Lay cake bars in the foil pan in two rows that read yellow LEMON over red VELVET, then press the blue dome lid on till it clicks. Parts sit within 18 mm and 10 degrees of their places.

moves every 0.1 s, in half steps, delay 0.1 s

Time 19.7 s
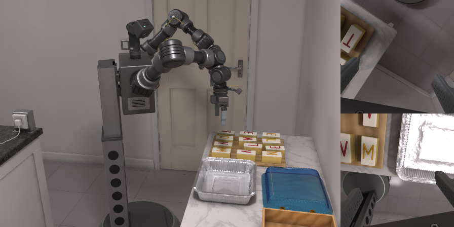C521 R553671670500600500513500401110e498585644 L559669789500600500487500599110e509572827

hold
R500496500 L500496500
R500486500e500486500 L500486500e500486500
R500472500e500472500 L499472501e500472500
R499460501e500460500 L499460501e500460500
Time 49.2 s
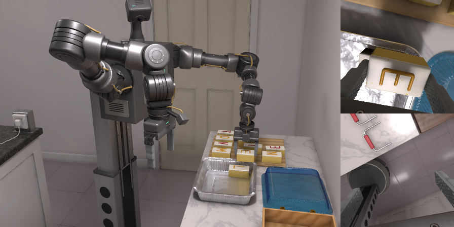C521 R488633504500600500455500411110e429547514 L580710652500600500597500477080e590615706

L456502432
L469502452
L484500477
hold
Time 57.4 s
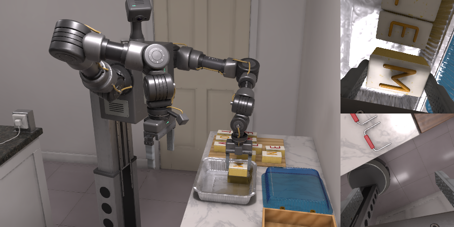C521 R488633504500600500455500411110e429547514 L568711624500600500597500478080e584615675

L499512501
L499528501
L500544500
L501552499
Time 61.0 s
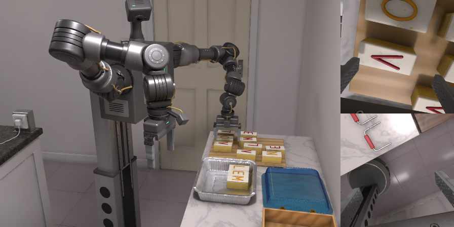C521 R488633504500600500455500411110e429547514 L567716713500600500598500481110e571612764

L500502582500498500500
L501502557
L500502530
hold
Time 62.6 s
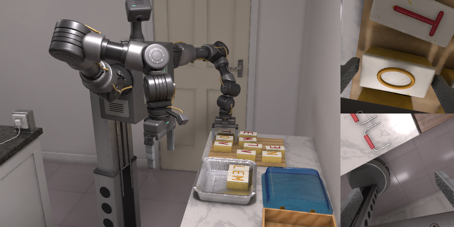C521 R488633504500600500455500411110e429547514 L567726732500600500598500482110e561613776

hold
hold
hold
hold
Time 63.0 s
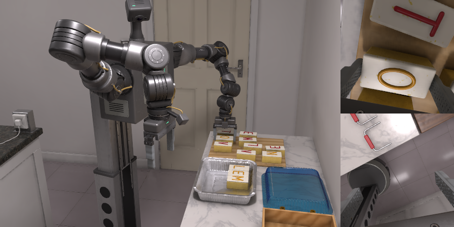C521 R488633504500600500455500411110e429547514 L567726732500600500598500482094e561613776

hold
hold
hold
L499498501
L499490501
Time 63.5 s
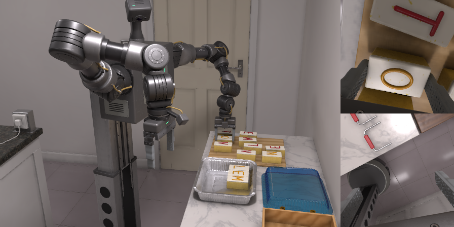C521 R488633504500600500455500411110e429547514 L567726732500600500598500482081e561612776

L500478500
L500452500
L500430494
L500424467
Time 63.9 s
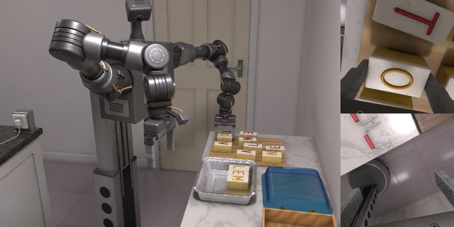C521 R488633504500600500455500411110e429547514 L567721732500600500598500482081e559610778

L497436438
L498460409
L500484391e587502403
L499500384
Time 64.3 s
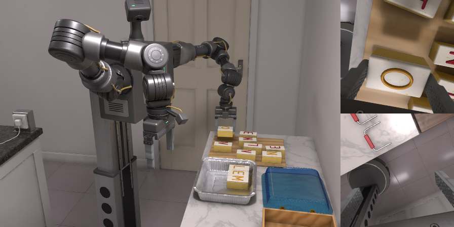C521 R488633504500600500455500411110e429547514 L567708721500600500598500482081e564608773

L499502384500502500500
L495502385500502500500
L495502388
L496502387
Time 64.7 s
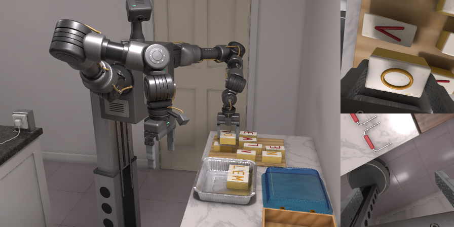C521 R488633504500600500455500411110e429547514 L567708697500600500598500481081e581610748

L496502384500502500500e536508368
L498502385e526504372
L499502384e516504376
L498502385e508502381
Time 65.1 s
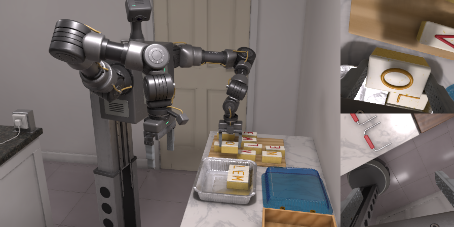C521 R488633504500600500455500411110e429547514 L566709673500600500598500480081e589612721

L496502387499502499500
L496502387
L497502388500502500500
L499502387
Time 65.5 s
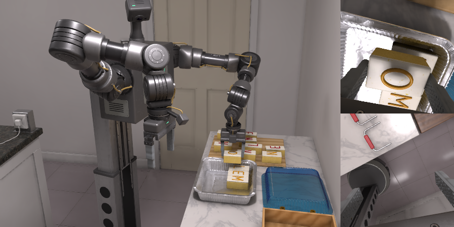C521 R488633504500600500455500411110e429547514 L565710649500600500598500480081e589613697

L497502388
L496502389e469502401
L496502395497502500500e466500407
L498502415
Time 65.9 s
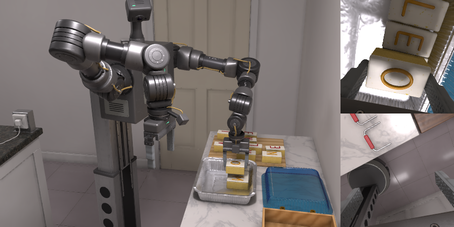C521 R488633504500600500455500411110e429547514 L565710625500600501598500479081e584615675

L500500441
L501498472
hold
L500500503
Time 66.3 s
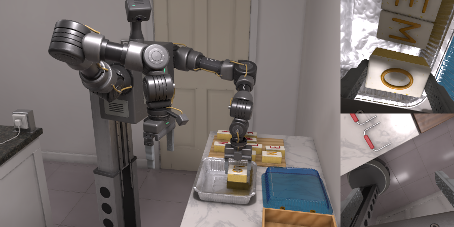C521 R488634503500600500455500411110e429547514 L565711611500600500598500478081e579615664

hold
hold
hold
L500512500
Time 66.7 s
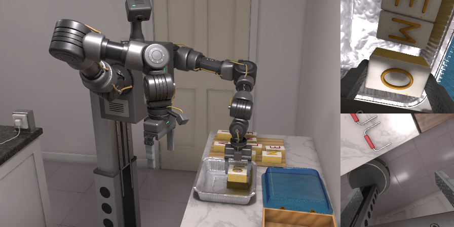C521 R488633504500600500455500411110e429547514 L565711611500600500598500478081e579615664

L500528500
L500544500
L500552500
L500552503
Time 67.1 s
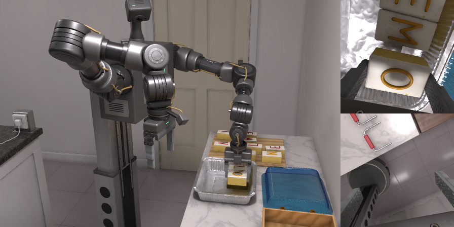C521 R488633504500600500455500411110e429547514 L565716611500600500598500478081e578619663

L500546503
L501534504
L501524504
L501514504
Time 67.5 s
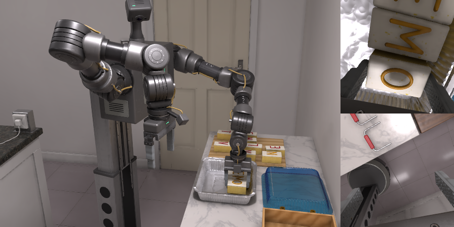C521 R488633504500600500455500411110e429547514 L565726612500600500598500478081e576626663

L500508503500500500515
hold
hold
hold
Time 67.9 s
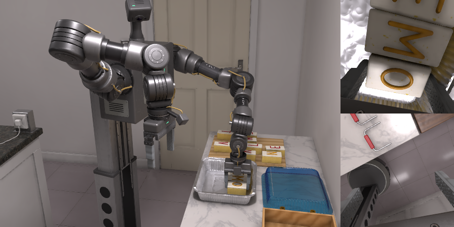C521 R488633504500600500455500411110e429547514 L565728612500600500598500478088e575627663

L500498500
L500488500
L501474501
L501454501e511464500
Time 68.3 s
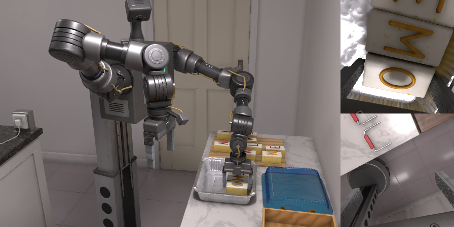C521 R488633504500600500455500411110e429547514 L565727612500600500598500478096e576626663

L504440504500500500514
L523440528
L544454557
L563474578
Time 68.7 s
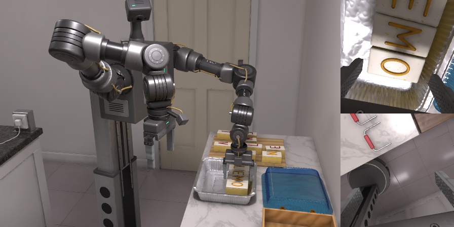C521 R488634503500600500455500411110e429547514 L567716614500600500598500478107e579618666

L570494588
L574504592e529486585
L573506591
L571506589
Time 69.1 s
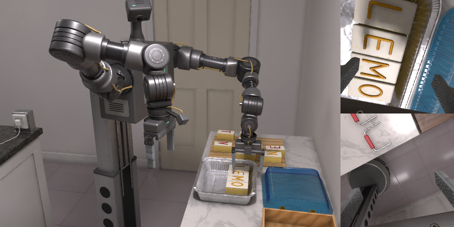C521 R488633504500600500455500411110e429547514 L581714631500600500598500478110e587614684

L570506588
L571506589
L573506588e506488568
L574506589
